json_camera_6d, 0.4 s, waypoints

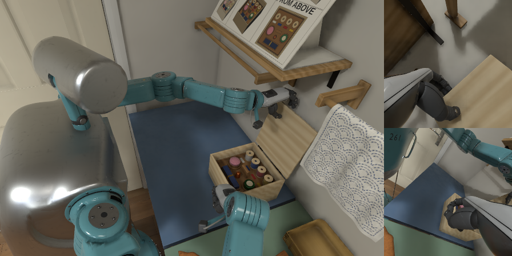R 85 241 653, -1 75 67, -5 -67 74, 0, tips 33 78 94, 29 110 121, 5 40 64. L 325 -62 793, 58 41 70, -72 67 20, 40, tips 15 -19 124, 21 -74 125, 4 -74 125. Base. Camera 807, 2 -75 -67
{"right": {"position": [0.085, 0.241, 0.653], "rotation": [-0.999, 0.022, -0.045, -0.049, -0.666, 0.745], "gripper": 0.000, "thumb": [0.033, 0.078, 0.094], "index": [0.029, 0.110, 0.121], "middle": [0.005, 0.040, 0.064]}, "left": {"position": [0.325, -0.062, 0.793], "rotation": [0.383, 0.620, -0.685, -0.718, 0.666, 0.203], "gripper": 0.040, "thumb": [0.015, -0.019, 0.124], "index": [0.021, -0.074, 0.125], "middle": [0.004, -0.074, 0.125]}, "base": [0.000, 0.000, 0.000]}

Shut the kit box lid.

{"right": {"position": [0.085, 0.241, 0.653], "rotation": [-0.999, 0.022, -0.046, -0.049, -0.665, 0.745], "gripper": 0.000, "thumb": [0.033, 0.078, 0.095], "index": [0.029, 0.110, 0.121], "middle": [0.005, 0.040, 0.065]}, "left": {"position": [0.324, -0.056, 0.803], "rotation": [0.382, 0.621, -0.685, -0.718, 0.666, 0.202], "gripper": 0.040, "thumb": [0.014, -0.019, 0.124], "index": [0.022, -0.075, 0.125], "middle": [0.004, -0.075, 0.125]}, "base": [0.000, 0.000, 0.000]}
